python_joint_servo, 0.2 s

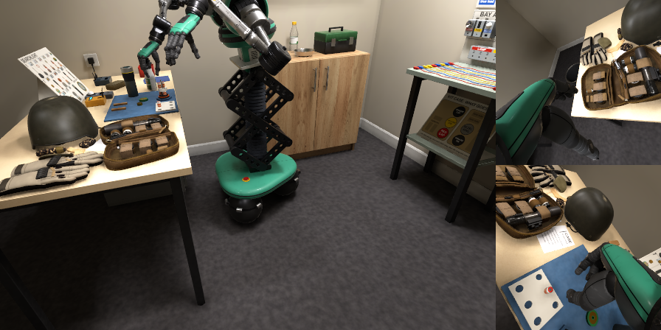R joints 114 10 -110 98 67 -53 71, 484 129 920, -1 0 -100, 87 49 -1, 17, tips 15 24 125, 15 69 126, 7 43 74, -10 40 66, -22 39 60. L joints -12 54 56 133 54 -106 33, 346 479 1031, 0 1 -100, -85 -53 -1, 96, tips 15 12 123, 21 -106 124, 4 -106 125, -12 -107 122, -28 -104 102. Torso joints 230. Base. Camera 388 1541 1207, -19 -84 -51, -97 25 -5
right.servo_j([1.984, 0.170, -1.924, 1.707, 1.171, -0.927, 1.245])
right.gripper.move(0.017)
right.move_thumb(0.015, 0.024, 0.125)
right.move_index(0.015, 0.069, 0.126)
right.move_middle(0.007, 0.043, 0.074)
right.move_ring(-0.010, 0.040, 0.066)
right.move_little(-0.022, 0.039, 0.060)
left.servo_j([-0.204, 0.940, 0.982, 2.329, 0.937, -1.849, 0.577])
left.gripper.move(0.096)
left.move_thumb(0.015, 0.012, 0.123)
left.move_index(0.021, -0.106, 0.124)
left.move_middle(0.004, -0.106, 0.125)
left.move_ring(-0.012, -0.107, 0.122)
left.move_little(-0.028, -0.104, 0.102)
torso.move(0.230)
base.move(0.000, 0.000, 0.000)

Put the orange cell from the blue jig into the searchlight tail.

right.servo_j([1.857, 0.156, -2.007, 1.661, 1.016, -0.804, 1.239])
right.move_little(-0.021, 0.039, 0.059)
left.servo_j([-0.208, 0.936, 0.981, 2.329, 0.934, -1.845, 0.575])
torso.move(0.231)
